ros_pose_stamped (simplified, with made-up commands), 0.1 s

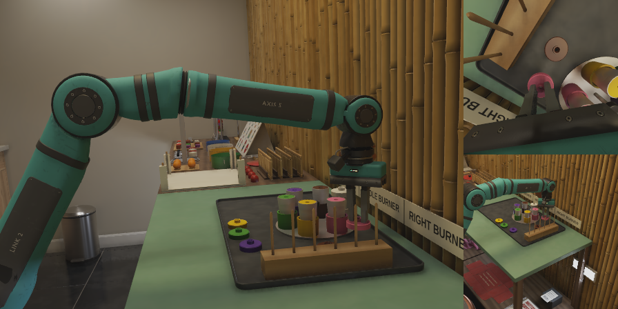R 847 313 874, 0 0 -100, -94 34 0, 16. Base. Camera 806 -617 1168, -25 96 -15, 97 24 -6
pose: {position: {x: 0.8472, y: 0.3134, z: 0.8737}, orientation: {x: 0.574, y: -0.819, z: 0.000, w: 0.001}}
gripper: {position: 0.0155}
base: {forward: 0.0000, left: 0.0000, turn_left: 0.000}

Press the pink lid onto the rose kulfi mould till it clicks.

pose: {position: {x: 0.8245, y: 0.3512, z: 0.9251}, orientation: {x: 0.574, y: -0.819, z: 0.000, w: 0.001}}
gripper: {position: 0.0095}
